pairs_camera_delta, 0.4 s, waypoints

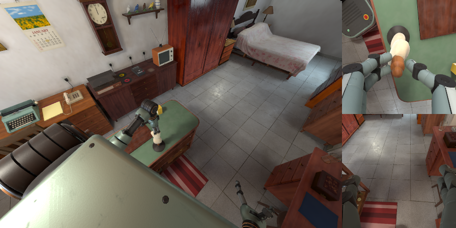R 384 386 533, 59 -20 78, 73 55 -41, 126, tips 0 -75 146, 12 74 147, -12 74 147. L -112 108 792, 1 62 78, -45 -70 56, 22, tips 0 20 146, 12 -19 146, -12 -19 146. Base. Head 30 52. Camera 967, -1 -62 -78

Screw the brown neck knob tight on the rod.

R: position x=+0 y=+0 z=+0 | L: position x=-1 y=+1 z=-1 rotation rx=-0.6 ry=-33.2 rz=-41.8 grip=+2 thumb thumb_x=+0 thumb_y=+2 thumb_z=+0 index index_x=+0 index_y=-1 index_z=+0 middle middle_x=+0 middle_y=-1 middle_z=+0 | base forward=+0 left=+0 turn_left=+0.0
